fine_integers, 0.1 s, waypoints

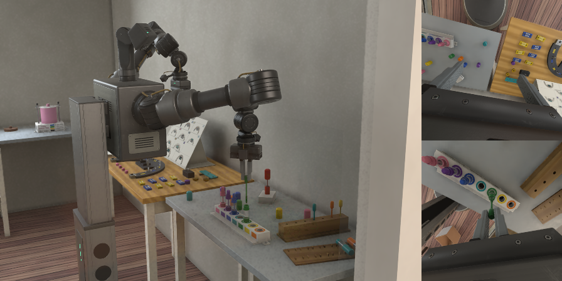R 390 -308 213, 0 0 -100, 70 -71 0, 12. L 331 159 422, 0 0 -100, 0 100 0, 110. Base. Camera -492 -1811 734, 43 88 -21, 90 -44 -2
39032,-30846,21334,-29058,-11900,-92,1241,33144,15880,42162,11,-31414,-13,11000,0,0,0

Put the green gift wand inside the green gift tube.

38824,-31009,15691,-29050,-11897,-74,1032,33119,15939,42182,13,-31416,-4,11000,74,-1,10
